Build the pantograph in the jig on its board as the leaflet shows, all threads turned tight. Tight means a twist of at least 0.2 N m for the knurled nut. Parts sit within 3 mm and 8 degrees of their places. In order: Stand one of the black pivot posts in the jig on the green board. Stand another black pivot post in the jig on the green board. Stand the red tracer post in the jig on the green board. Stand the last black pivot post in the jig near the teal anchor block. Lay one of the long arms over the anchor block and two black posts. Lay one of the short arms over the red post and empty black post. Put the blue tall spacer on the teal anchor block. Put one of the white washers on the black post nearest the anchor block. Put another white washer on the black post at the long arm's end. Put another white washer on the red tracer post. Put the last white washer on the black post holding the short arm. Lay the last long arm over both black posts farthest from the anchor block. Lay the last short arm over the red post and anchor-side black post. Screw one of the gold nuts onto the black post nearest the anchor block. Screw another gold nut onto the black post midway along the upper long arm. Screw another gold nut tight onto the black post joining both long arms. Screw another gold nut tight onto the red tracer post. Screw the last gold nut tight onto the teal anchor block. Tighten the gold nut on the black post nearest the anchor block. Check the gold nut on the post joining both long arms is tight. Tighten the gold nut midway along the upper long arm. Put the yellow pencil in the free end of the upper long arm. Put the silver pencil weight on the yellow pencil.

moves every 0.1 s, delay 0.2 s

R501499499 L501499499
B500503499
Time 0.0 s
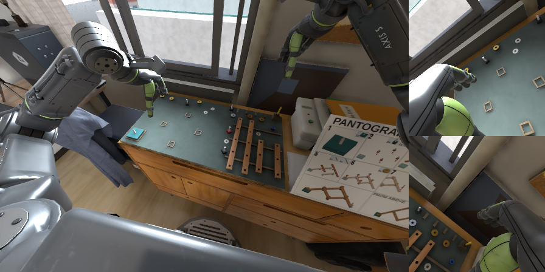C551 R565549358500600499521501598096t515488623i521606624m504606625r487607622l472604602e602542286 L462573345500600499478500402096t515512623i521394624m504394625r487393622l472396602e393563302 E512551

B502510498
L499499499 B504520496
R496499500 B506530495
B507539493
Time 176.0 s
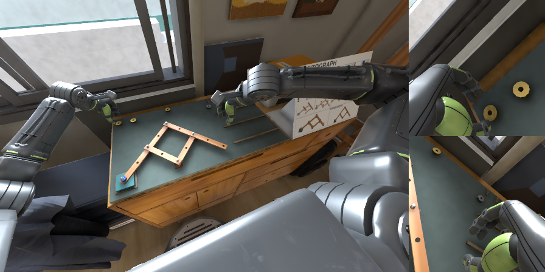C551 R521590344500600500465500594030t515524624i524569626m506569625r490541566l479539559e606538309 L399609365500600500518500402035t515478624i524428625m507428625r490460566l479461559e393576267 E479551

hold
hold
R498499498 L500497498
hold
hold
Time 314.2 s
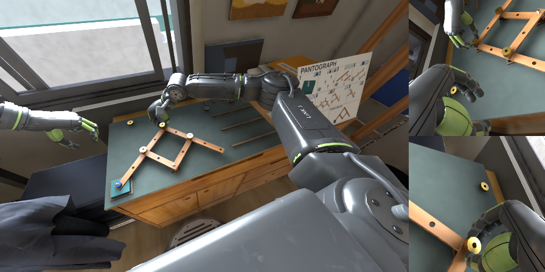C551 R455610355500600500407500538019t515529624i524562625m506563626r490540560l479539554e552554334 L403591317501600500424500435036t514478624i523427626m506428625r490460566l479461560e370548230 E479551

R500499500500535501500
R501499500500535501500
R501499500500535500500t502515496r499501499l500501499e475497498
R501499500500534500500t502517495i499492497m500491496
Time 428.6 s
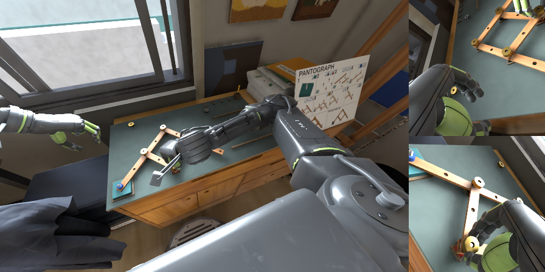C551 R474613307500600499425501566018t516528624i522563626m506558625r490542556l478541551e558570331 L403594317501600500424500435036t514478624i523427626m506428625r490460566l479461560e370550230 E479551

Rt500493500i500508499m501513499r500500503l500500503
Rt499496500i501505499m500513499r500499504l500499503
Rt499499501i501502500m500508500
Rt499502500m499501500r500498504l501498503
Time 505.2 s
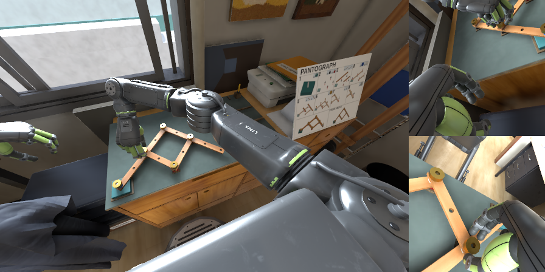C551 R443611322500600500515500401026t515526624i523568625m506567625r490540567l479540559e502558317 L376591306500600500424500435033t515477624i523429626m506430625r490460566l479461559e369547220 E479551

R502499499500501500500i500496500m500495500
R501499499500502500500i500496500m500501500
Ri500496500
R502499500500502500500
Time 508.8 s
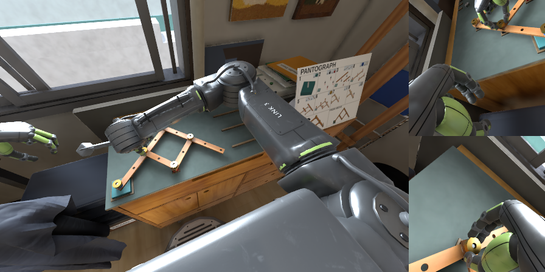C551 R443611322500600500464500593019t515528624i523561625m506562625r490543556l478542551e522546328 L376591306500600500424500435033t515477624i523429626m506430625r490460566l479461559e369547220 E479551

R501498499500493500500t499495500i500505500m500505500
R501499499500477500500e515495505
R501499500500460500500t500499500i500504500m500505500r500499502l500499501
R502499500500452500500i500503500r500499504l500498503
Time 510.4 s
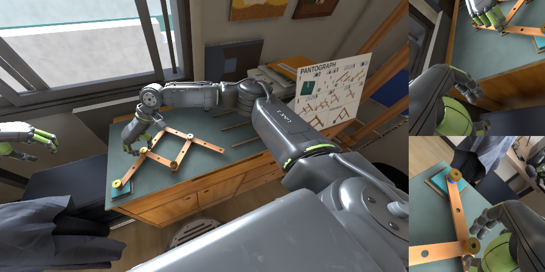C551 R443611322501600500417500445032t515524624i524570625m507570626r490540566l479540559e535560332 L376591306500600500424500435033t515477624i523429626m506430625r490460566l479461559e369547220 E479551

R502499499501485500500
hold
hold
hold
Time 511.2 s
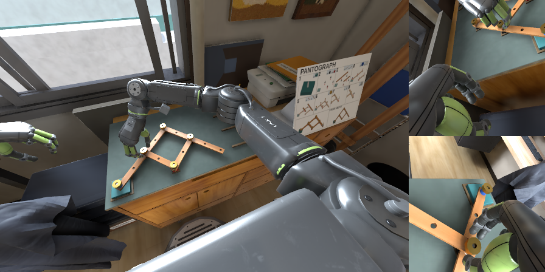C551 R443611322500600500453501411032t515524624i524570625m507570626r490540566l478539560e523562328 L376591306500600500424500435033t515477624i523429626m506430625r490460566l479461559e369547220 E479551

hold
R501499499t500502500i500498500m500497500
R501500499499501501500t500504500i500495500m500494500
hold
Rt500504500i500495500m500494500
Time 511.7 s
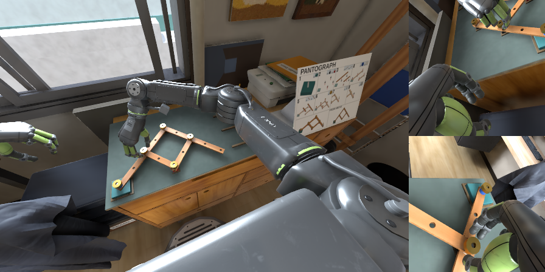C551 R443611322501600500453501412031t515524624i524570625m507570626r490540566l478539560e523562328 L376591306500600500424500435033t515477624i523429626m506430625r490460566l479461559e369547220 E479551

Rt500499500i500495500m500494500
R502499499500501500500i500495500m500494500
Ri500495500m500500499
Rt500501500i500499500m500498499
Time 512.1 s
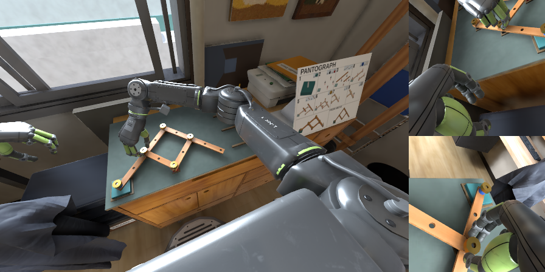C551 R442611322500600499453499412022t515527624i524564625m507563626r490540566l478539560e523562328 L376591306500600500424500435033t515477624i523429626m506430625r490460566l479461559e369547220 E479551

R502499500501501500500t501512497i499495498m499492497r500500499l501500499
Rt502522494i498491496m499487495r500500497l501500497
R502499500500501500500t502519495i498491497m499489496
Rt502521494i498491497m499488495r500500497l501500497
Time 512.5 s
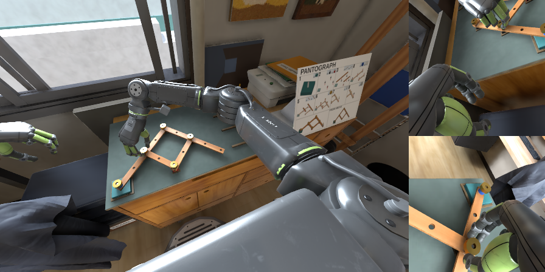C551 R443611322500600500451500413021t515526624i524561625m507562626r490540566l479539559e524562328 L376591306500600500424500435033t515477624i523429626m506430625r490460566l479461559e369547220 E479551

Rr500500497l501501497
R501499500500502500500m500487494
R501499499500512500500i499490497r500500497l500500498
R501499499500522500500r500500497l500500498e519497507
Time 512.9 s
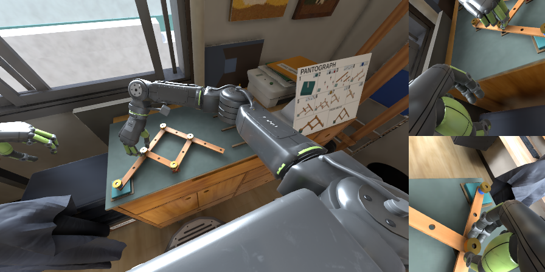C551 R443611322500600500451500413018t515528624i523561625m505562626r490540562l479539556e524563328 L376591306500600500424500435033t515477624i523429626m506430625r490460566l479461559e369547220 E479551

R501499500500526501500
R501499500500526501500t502522493r500501498l500501498
R501499500500526500500t502525491i497489496m499485493
R501499499500524500500t503527490i497488495m499484492r500501498l500501499
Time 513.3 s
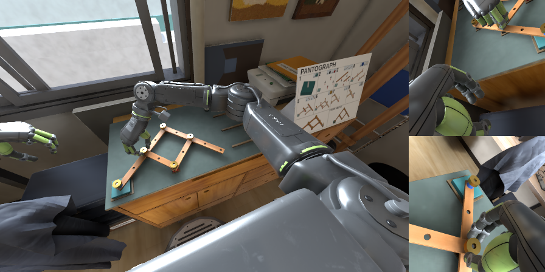C551 R442611322500600500429500429018t515528624i524560625m507562626r490540559l479540553e531562331 L376591306501600500424500435033t515477624i523429626m506430625r490460566l479461559e369547220 E479551

R501499499500515501500t504529489i497487495m499483492r499501499l500501499
hold
R501499500500501500500t504526491i498489496m498484493r499501499l500501499
Rt505529489i498488495m497483492r500501499
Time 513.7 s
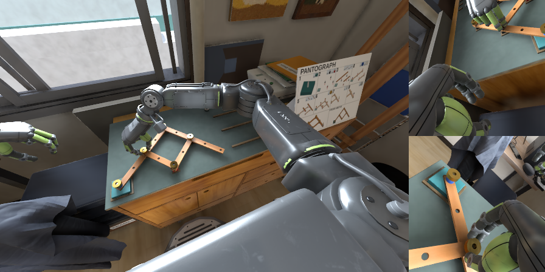C551 R442611322499600500411499455017t514528624i524559625m507562626r490541557l479541551e538560332 L376591306500600500424500435033t515477624i523429626m506430625r490460566l479461559e369547220 E479551

Rr500502499
R501499500500502500500
R501499500500510500500m501484492
R501499499500517500500e507488502
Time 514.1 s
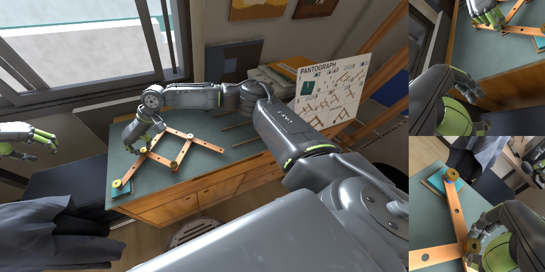C551 R442611322500600500410500456017t514528624i524559625m504560626r490542556l478542551e538560332 L376591306500600500424500435033t515477624i523429626m506430625r490460566l479461559e369547220 E479551

R501499499500521500500
R501499499500521500500
R501499499500513501500
hold
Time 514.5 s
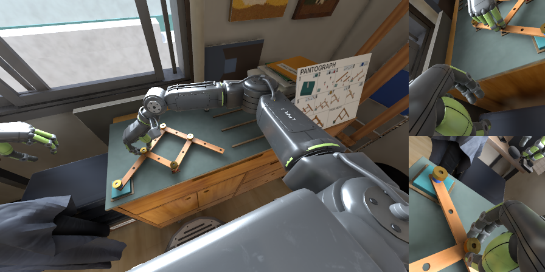C551 R442611322500600500403500476016t513529624i525560625m506560625r490543556l478542550e540556333 L376592306500600500424500435033t515477624i523429626m506430625r490460566l479461559e369547220 E479551

R501499499500501500500
hold
hold
hold
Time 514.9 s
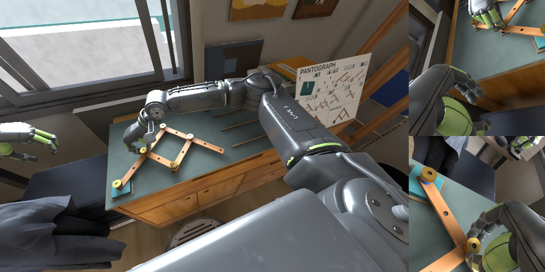C551 R442611322499600500401499488016t513529624i525559625m506561626r490543556l478542550e541554333 L376592306500600500424500435033t515477624i523429626m506430625r490460566l479461559e369547220 E479551

Rt508528489i497487495
R502499499
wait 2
R502498498500508500500
R502498498500517500500
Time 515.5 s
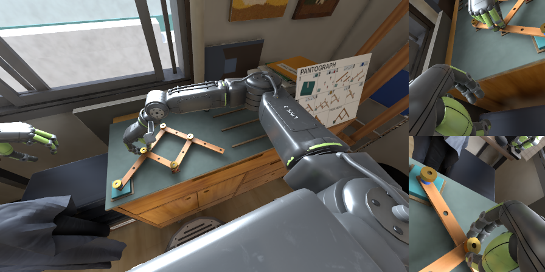C551 R442611322500600500401500488016t513529624i525559625m506561626r490543556l478542550e541554333 L376592306500600500424500435033t515477624i523429626m506430625r490460566l479461559e369547220 E479551

R501499499499520500500
R501498499499519500500
R501498499500512500500
Rt509528489m499482491
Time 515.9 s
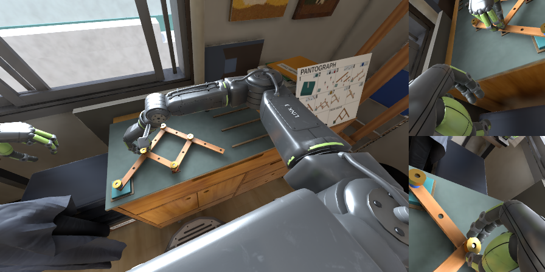C551 R443611322500600500400500507016t513529624i525559625m506561626r490543556l478542550e542552333 L376592306500600500424500435033t515477624i523429626m506430625r490460566l479461559e369547220 E479551

hold
hold
R502498498500507500500
R502498498500514500500e495496500
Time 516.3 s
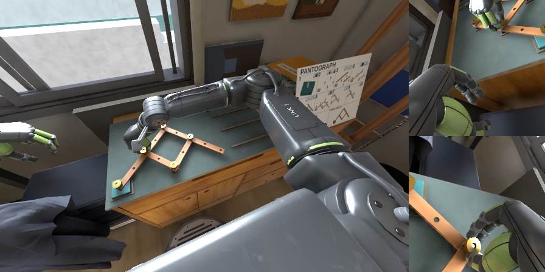C551 R442611322500600500401500517016t513529624i525559625m507561626r490543556l478542550e541552333 L376592306500600500424500435033t515477624i523429626m506430625r490460566l479461559e369547220 E479551

R501499499500517500500
R501498499500516500500t510528489i496486495
R501498499500510501500
hold
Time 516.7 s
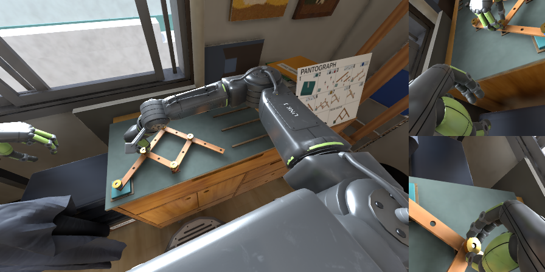C551 R442611322500600500405500532016t513529624i525559625m507561626r490543556l478542550e540551333 L376592306500600500424500435033t515477624i523429626m506430625r490460566l479461559e369547220 E479551

R502498499500502500500
Rt511529488
hold
R501498499500501500500
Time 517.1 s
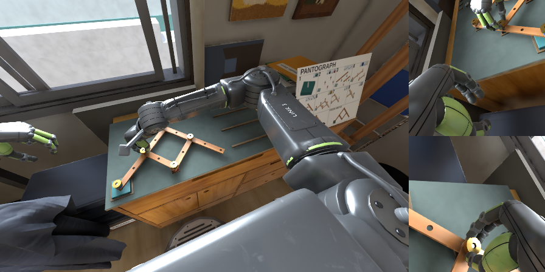C551 R442611322499600500409500541016t513529624i525560625m507561626r490543556l478542550e539551333 L376591306500600500424500435033t515477624i523429626m506430625r490460566l479461559e369547220 E479551

R501499499500506500500
R501499499500512500500t512528489
R501498498500514500500
R501498499500514500500
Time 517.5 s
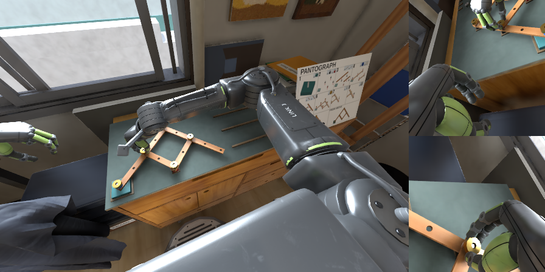C551 R442611322500600500410500544016t513529624i525559625m507561626r490543556l478542550e538552333 L376591306500600500424500435033t515477624i523429626m506430625r490460566l479461559e369547220 E479551

R501499499500509500500
hold
hold
R502499499500506500500
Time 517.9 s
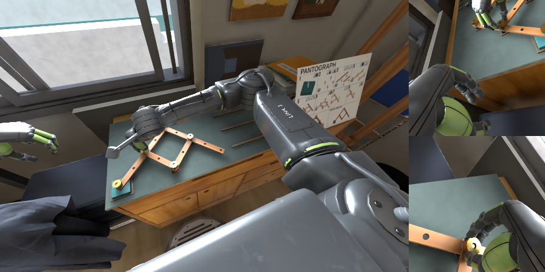C551 R442611322500600500419500558017t514529624i525559625m507561626r490543556l478542550e536552332 L376591306500600500424500435033t515477624i523429626m506430625r490460566l479461559e369547220 E479551

R502498499500511500500
R501499499500512500500e490496498
R501499499500512500500t512529488i495486494m498481490
R502498499500508500500
